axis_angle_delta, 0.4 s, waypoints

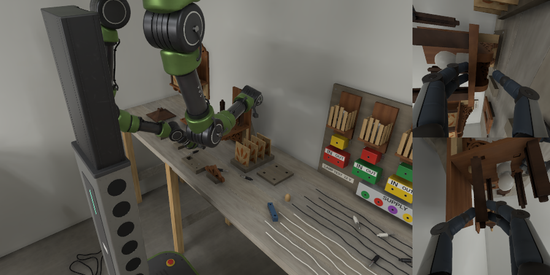R 621 108 1080, 16 79 -59, -98 19 0, 13, tips 0 -16 144, 12 15 147, -12 15 146. L 492 198 914, 99 0 -14, -14 0 -99, 40, tips 0 29 146, 12 -28 147, -12 -28 146. Base. Camera -337 -934 1711, 50 71 -50, 81 -59 -3

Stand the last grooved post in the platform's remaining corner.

right position: -0.4 3.4 -2.0; rotation: 0.02 0.02 1.00 10.6; gripper: 0.0; thumb: 0.0 2.7 -1.4; index: 0.0 -2.7 -1.3; middle: 0.0 -2.2 -1.0
left position: -0.2 0.1 -0.9; rotation: 0.06 1.00 0.04 1.3; gripper: 2.5; thumb: 0.0 0.0 0.0; index: 0.0 1.6 -0.5; middle: 0.0 1.6 -0.4
base: 0.0 0.0 0.0
